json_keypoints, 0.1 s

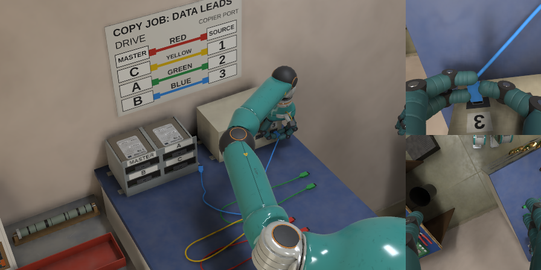R 331 -164 325, 0 0 -100, 0 100 0, 126, tips 0 -75 146, 12 74 147, -12 74 147. L 668 150 35, 8 3 -100, -25 97 1, 3, tips 0 14 129, 12 -3 130, -12 -9 129. Base. Camera -852 406 1290, 78 -1 -63, -4 -100 -4
{"right": {"points": [330.9, -163.9, 444.8, 331.1, -236.6, 324.6, 331.4, -90.5, 325.0], "thumb": [0.0, -74.9, 145.6], "index": [11.5, 73.6, 146.7], "middle": [-11.5, 73.6, 146.7]}, "left": {"points": [659.1, 146.9, 154.2, 665.4, 161.6, 34.7, 671.2, 139.3, 34.5], "thumb": [0.0, 13.8, 129.2], "index": [11.5, -3.4, 130.3], "middle": [-11.5, -9.4, 129.2]}, "base": [0.0, 0.0, 0.000]}

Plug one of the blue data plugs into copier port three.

{"right": {"points": [334.3, -163.6, 444.0, 334.2, -236.4, 323.8, 334.4, -90.3, 324.1]}, "left": {"points": [660.1, 146.4, 154.2, 665.9, 164.6, 34.7, 673.4, 135.5, 34.5], "thumb": [0.0, 18.8, 129.2], "index": [11.5, -16.4, 130.3], "middle": [-11.5, -17.4, 130.2]}, "base": [0.4, 0.1, 0.000]}
